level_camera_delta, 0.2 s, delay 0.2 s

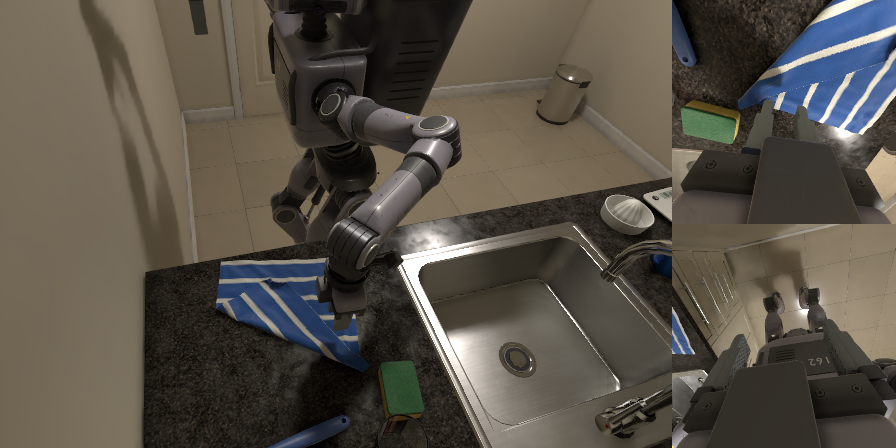R -288 402 985, 0 100 0, -29 0 96, 94. L 54 668 382, -2 100 0, -23 0 97, 28. Camera 1677, 5 74 67, 100 -7 0

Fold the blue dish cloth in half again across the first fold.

R500500500 L545530448499476499500
